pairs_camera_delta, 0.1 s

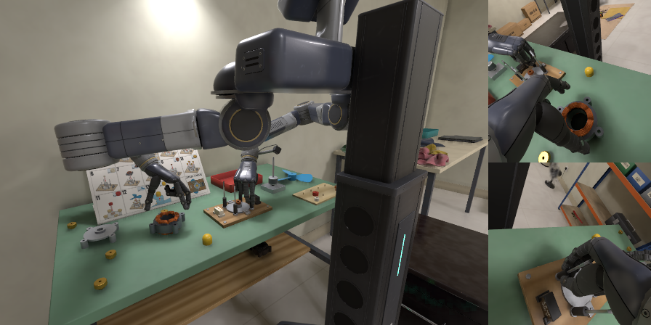R 24 134 823, 3 98 20, -22 20 -96, 3, tips 16 37 124, 24 59 125, 6 50 124, -10 43 56, -22 42 51. L -238 135 711, 3 100 -5, -100 3 -5, 96, tips 15 12 123, 24 -106 124, 6 -106 126, -10 -40 66, -21 -39 59. Base. Camera 388, -2 -97 -26

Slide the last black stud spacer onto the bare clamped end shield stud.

R: position x=+0 y=-1 z=+0 grip=-2 thumb thumb_x=+0 thumb_y=+0 thumb_z=+0 index index_x=+0 index_y=+0 index_z=-1 middle middle_x=-1 middle_y=+1 middle_z=+1 ring ring_x=+0 ring_y=-1 ring_z=+0 little little_x=+1 little_y=-1 little_z=+0 | L: position x=+0 y=+0 z=+0 thumb thumb_x=+0 thumb_y=+0 thumb_z=+1 index index_x=+0 index_y=+0 index_z=+0 middle middle_x=+0 middle_y=+0 middle_z=+0 little little_x=+0 little_y=-1 little_z=-1 | base forward=+0 left=+0 turn_left=+0.0
